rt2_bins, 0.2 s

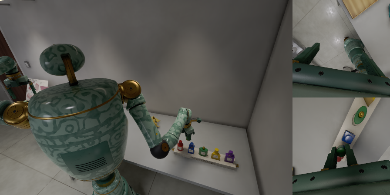R 1 -582 145, 2 -19 -98, -100 3 -2, 22. L 429 390 504, 0 0 -100, 0 -100 0, 110. Base. Camera -648 -137 899, 84 -23 -49, -31 -95 -8

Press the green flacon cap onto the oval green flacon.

0 99 98 130 128 126 113 255 128 128 128 128 128 128 0 128 128 128
